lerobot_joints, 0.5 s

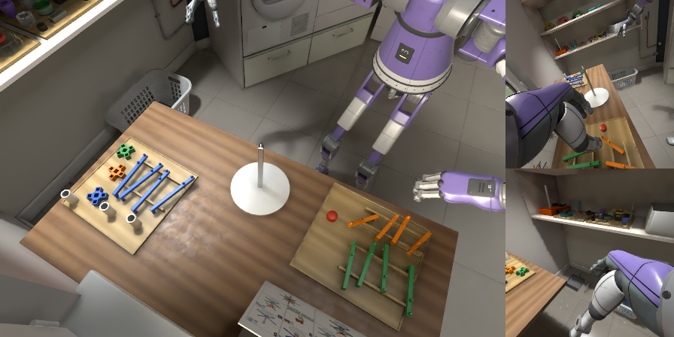R joints 19 124 -48 94 48 3 131, 413 -623 270, 47 27 -84, 49 -87 0, 96, tips 15 -12 123, 21 106 124, 4 106 125, -13 107 122. L joints 81 54 -30 71 104 -100 -42, 499 319 319, -16 -21 -96, -47 88 -11, 45, tips 15 -17 124, 21 -77 125, 4 -77 125, -12 -78 122. Torso joints 479. Base. Camera 996 240 918, -35 -37 -86, -71 70 -1
{"right_j1.pos": 18.5, "right_j2.pos": 124.0, "right_j3.pos": -48.3, "right_j4.pos": 94.3, "right_j5.pos": 47.7, "right_j6.pos": 2.7, "right_j7.pos": 130.6, "right_grip.pos": 100, "right_thumb_x.pos": 15.0, "right_thumb_y.pos": -12.1, "right_thumb_z.pos": 123.1, "right_index_x.pos": 21.1, "right_index_y.pos": 105.7, "right_index_z.pos": 124.2, "right_middle_x.pos": 4.0, "right_middle_y.pos": 106.4, "right_middle_z.pos": 125.3, "right_ring_x.pos": -12.5, "right_ring_y.pos": 106.7, "right_ring_z.pos": 121.6, "left_j1.pos": 81.0, "left_j2.pos": 54.0, "left_j3.pos": -29.7, "left_j4.pos": 71.4, "left_j5.pos": 104.1, "left_j6.pos": -99.6, "left_j7.pos": -42.0, "left_grip.pos": 47, "left_thumb_x.pos": 14.6, "left_thumb_y.pos": -16.6, "left_thumb_z.pos": 124.3, "left_index_x.pos": 21.0, "left_index_y.pos": -76.7, "left_index_z.pos": 125.2, "left_middle_x.pos": 4.1, "left_middle_y.pos": -76.8, "left_middle_z.pos": 124.8, "left_ring_x.pos": -12.4, "left_ring_y.pos": -77.6, "left_ring_z.pos": 121.7, "t1.pos": 479.2, "forward.pos": 0.0, "left.pos": 0.0, "turn_left.pos": 0.0}

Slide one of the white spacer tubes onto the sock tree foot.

{"right_j1.pos": 18.5, "right_j2.pos": 124.0, "right_j3.pos": -48.3, "right_j4.pos": 94.3, "right_j5.pos": 47.7, "right_j6.pos": 2.9, "right_j7.pos": 130.7, "right_grip.pos": 100, "right_thumb_x.pos": 14.9, "right_thumb_y.pos": -12.0, "right_thumb_z.pos": 123.1, "right_index_x.pos": 21.1, "right_index_y.pos": 105.6, "right_index_z.pos": 124.3, "right_middle_x.pos": 3.9, "right_middle_y.pos": 106.3, "right_middle_z.pos": 125.3, "right_ring_x.pos": -12.6, "right_ring_y.pos": 106.7, "right_ring_z.pos": 121.6, "left_j1.pos": 81.1, "left_j2.pos": 54.0, "left_j3.pos": -29.8, "left_j4.pos": 71.5, "left_j5.pos": 104.1, "left_j6.pos": -99.7, "left_j7.pos": -42.0, "left_grip.pos": 47, "left_thumb_x.pos": 14.7, "left_thumb_y.pos": -16.3, "left_thumb_z.pos": 124.3, "left_index_x.pos": 20.9, "left_index_y.pos": -76.4, "left_index_z.pos": 125.2, "left_middle_x.pos": 4.1, "left_middle_y.pos": -76.9, "left_middle_z.pos": 124.9, "left_ring_x.pos": -12.4, "left_ring_y.pos": -77.4, "left_ring_z.pos": 121.6, "t1.pos": 479.2, "forward.pos": 34.5, "left.pos": -59.8, "turn_left.pos": 5.3}
